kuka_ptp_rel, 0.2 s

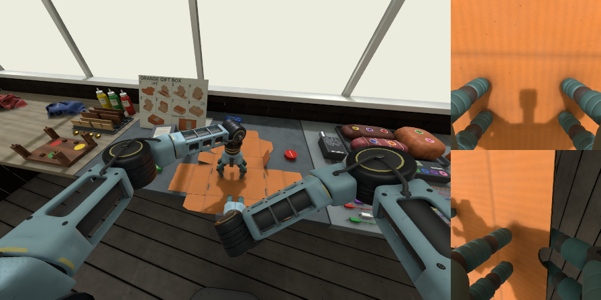R joints 88 12 -115 123 -139 88 122, 381 0 14, 61 0 -80, -80 0 -61, 25, tips 19 -20 131, 19 21 132, -19 22 131, -19 -21 131. L joints 81 8 -92 59 -96 82 -38, 548 22 17, 1 -1 -100, 0 -100 1, 66, tips 19 40 131, 19 -42 131, -19 -41 131, -19 41 131. Torso joints 681. Base. Head 6 43. Camera 131 8 537, 73 7 -68, 10 -99 0

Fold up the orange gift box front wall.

R: PTP_REL {A1 1.28, A2 2.03, A3 3.46, A4 -0.82, A5 6.17, A6 -1.66, A7 -4.68}
R: GRIP(24.7)
L: GRIP(65.2)
L: SET_index({index_x 0.0, index_y 1.0, index_z 0.3})
